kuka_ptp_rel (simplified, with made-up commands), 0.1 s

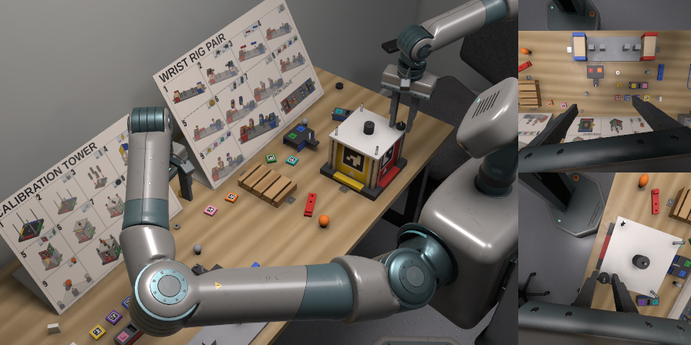R joints 129 55 -120 132 108 -78 142, 439 -271 160, 0 0 -100, 95 31 0, 34. L joints 123 62 -103 102 108 -102 56, 541 420 258, 0 0 -100, -29 96 0, 128. Torso joints 607. Base. Camera -248 848 1275, 53 -46 -71, -68 -73 -3

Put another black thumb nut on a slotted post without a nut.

R: PTP_REL {A1 1.09, A2 0.03, A3 0.78, A4 -0.53, A5 1.63, A6 -1.15, A7 -1.04}
L: PTP_REL {A1 -0.76, A2 -0.12, A3 0.48, A4 1.13, A5 -1.36, A6 1.75, A7 -4.72}
